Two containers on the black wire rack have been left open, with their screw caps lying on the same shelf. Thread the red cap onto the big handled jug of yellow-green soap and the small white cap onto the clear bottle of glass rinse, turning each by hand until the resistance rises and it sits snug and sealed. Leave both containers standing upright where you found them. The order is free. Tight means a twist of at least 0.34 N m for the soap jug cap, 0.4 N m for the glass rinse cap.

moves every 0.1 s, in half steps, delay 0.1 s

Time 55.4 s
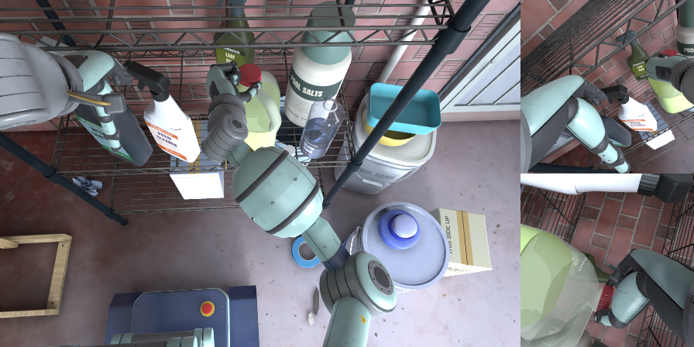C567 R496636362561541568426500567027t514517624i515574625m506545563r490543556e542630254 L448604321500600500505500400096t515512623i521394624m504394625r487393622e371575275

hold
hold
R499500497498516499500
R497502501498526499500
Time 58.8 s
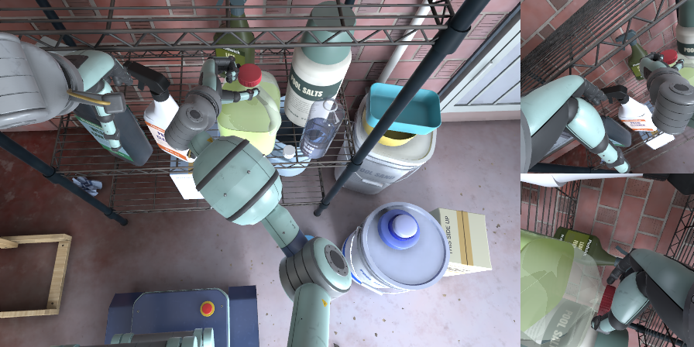C567 R495636362578541548448500585040t515509624i515585626m506544574r490540566e526633260 L448604321500600500505500400096t515512623i521394624m504394625r487393622e371575275

R474482447500492500500
R491500426501486498500
R522522418501482498500e569522448
R539540417500478500500e588518434
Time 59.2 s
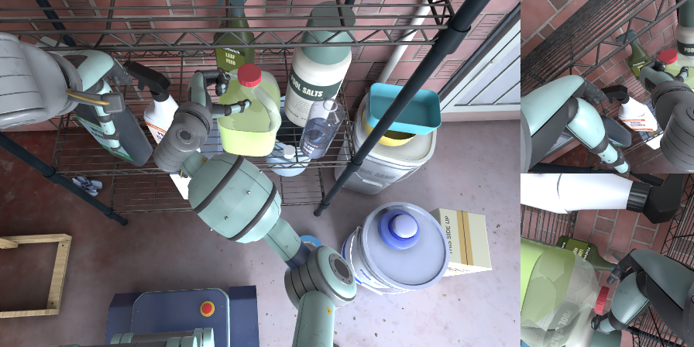C567 R491634350574540553442500581040t515509624i515585626m506544574r490540566e528635257 L448604321500600500505500400096t515512623i521394624m504394625r487393622e371575275

R551548420500476500500e597512421
R553554425500476500500e597500416
R556562444500472500500
R558576464500466500500
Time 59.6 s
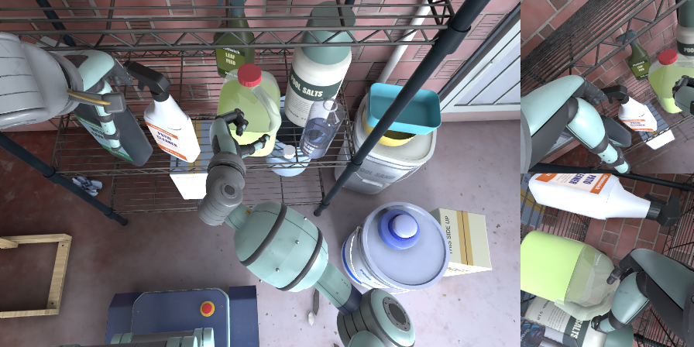C567 R501645335564541566428500570040t515509624i515585626m506544574r490540566e549637240 L448604321500600500505500400096t515512623i521394624m504394625r487393622e371575275

R559582487502464501500
R557586499500462500500
R557586506500460500500
R556586507500460500500
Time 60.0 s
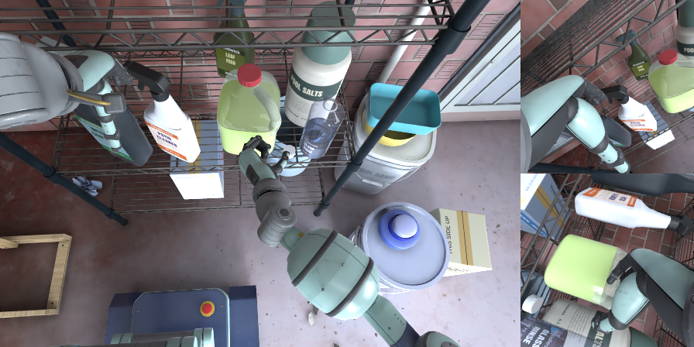C567 R512663334544541580412500548040t515509624i515585626m506544574r490540566e566630224 L448604321500600500505500400096t515512623i521394624m504394625r487393622e371575275

R555586505500462500500
R551582503502462501500
R545570503502466501500
R535556500499474502500
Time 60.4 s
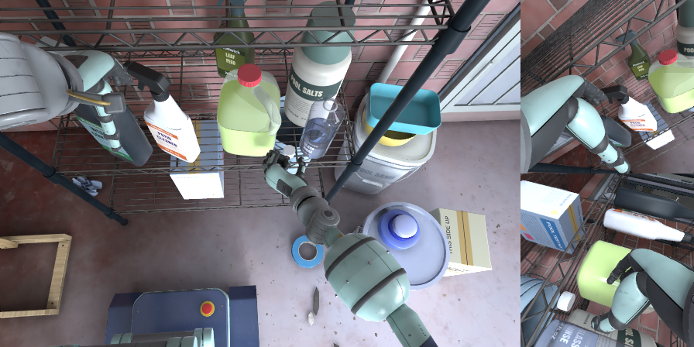C567 R522680336521540589403500523040t515509624i515585626m506544574r490540566e570629218 L448604321500600500505500400096t515512623i521394624m504394625r487393622e371575275

R518530499499484502500
R503508497500494500500
hold
hold
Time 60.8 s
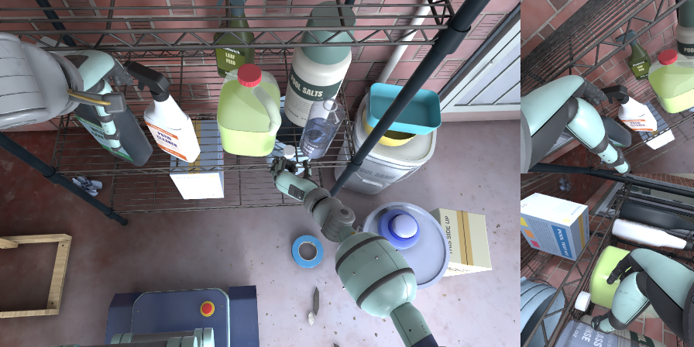C567 R526686336512540591401500513040t515509624i515585626m506544574r490540566e569630219 L448604321500600500506500400096t515512623i521394624m504394625r487393622e371575275

hold
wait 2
R498498499
hold
hold
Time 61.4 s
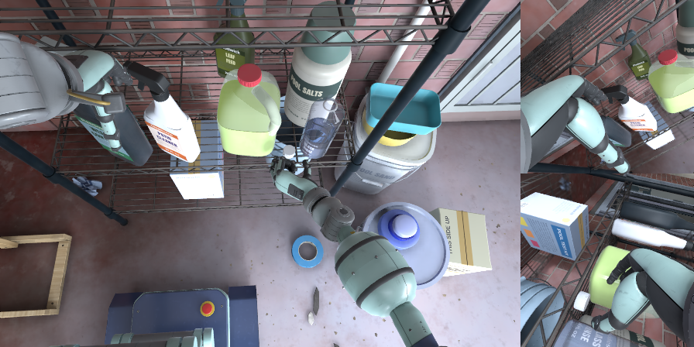C567 R525686337512540591401500513040t515509624i515585626m506544574r490540566e569630219 L448604321500600500505500400096t515512623i521394624m504394625r487393622e371575275

R500500496
hold
R499502497504498500500t500503500i500497500
R502508501509494500500t500504500i500496500
R503516503515490500500i500496500
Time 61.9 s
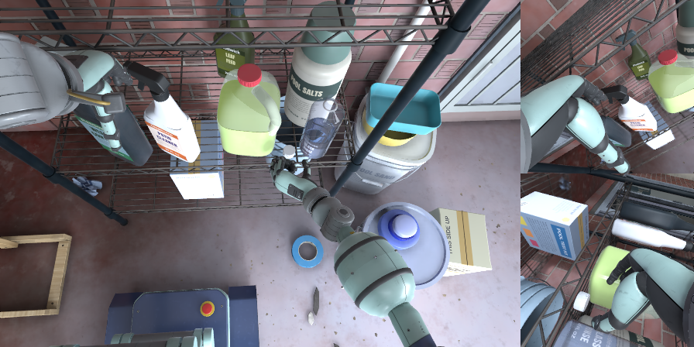C567 R525686337511539592401500512038t514510624i515583626m506544574r490540566e568630219 L448604321500600500505500400096t515512623i521394624m504394625r487393622e371575275

R504522506520488500500t501504500i500496500
R506526507522488499500t501516498i501484498m500500498r500500498
R507526508525488498500t500501500i500499500m500500501r500500501
R504524511525488498500m500500501r500500501
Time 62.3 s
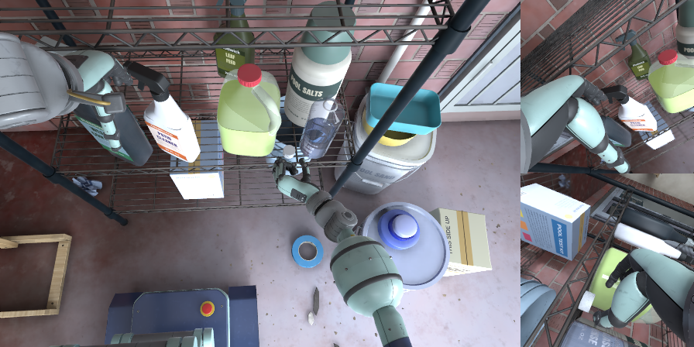C567 R526691339503525597400499503023t515520624i515572625m506544573r490540565e561639219 L448604321500600500505500400096t515512623i521394624m504394625r487393622e371575275

R502524516521490498500r500500501
R500520520513492499500t500497500
R500514520506496501500
R500508515
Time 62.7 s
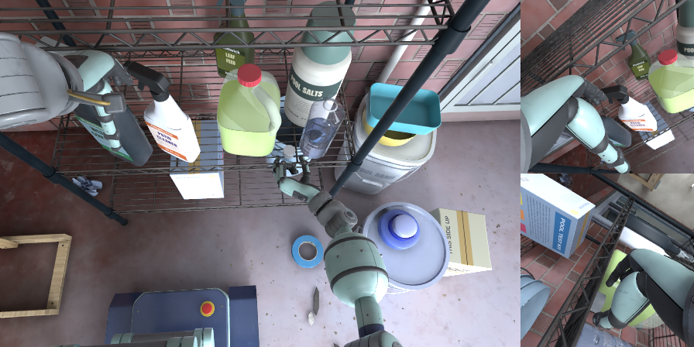C567 R526695343496512599400500496032t515514624i515579626m506544574r490540566e551645224 L448604321500600500505500400096t515512623i521394624m504394625r487393622e371575275

R498504510
R499502506
hold
hold
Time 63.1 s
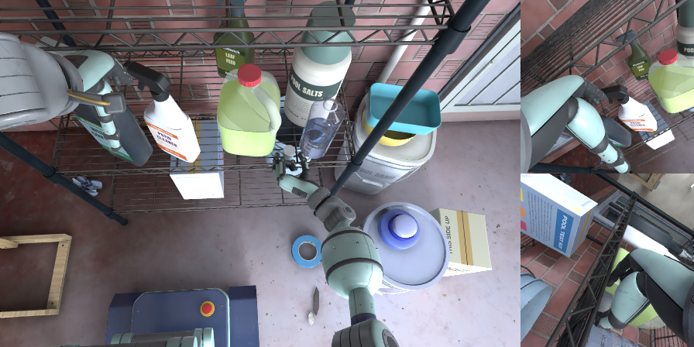C567 R526697346496512599400500496032t515515624i515579626m506544575r490540566e548646229 L448604321500600500505500400096t515512623i521394624m504394625r487393622e371575275

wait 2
R500496496
hold
Li499500500m500507500r500502500
Li497500500m500533494r500520501
Li495500500m501556473r501552487
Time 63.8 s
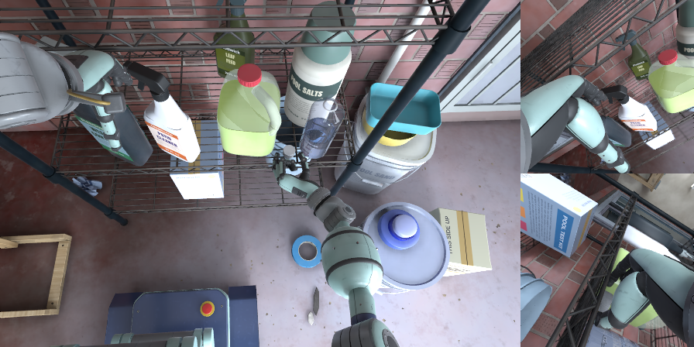C567 R526697346496512599400500496032t515515624i515579626m506544575r490540566e548646229 L448604321500600500506500400096t515512623i521394624m504398625r488395622e371575275

Li495500500m502552457r502563457
Lm502529460r502543447
Lr502515460
Lm500502491r501502486
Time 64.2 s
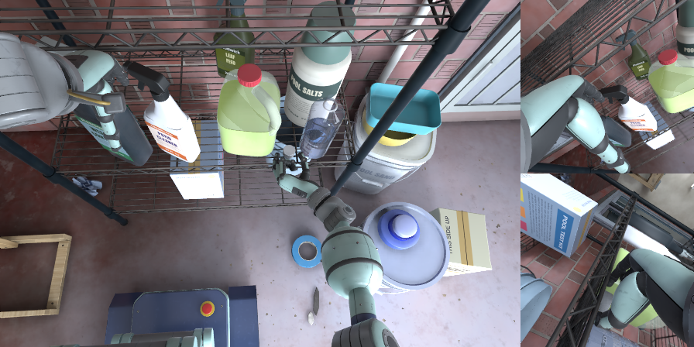C567 R526697346496512599400500496032t515515624i515579626m506544575r490540566e548646229 L448604321500600500506500400072t515512623i515395624m506456582r489460576e371575275

Lm500501494r500500494
Rt500501500i500499500 Lt500499500i500505501m500500496
Rt500505500i500496500 L500510491500494500500t500496501i500510502
R501498498t500506500i500495500 L499526482500488500500t500493501i500512501
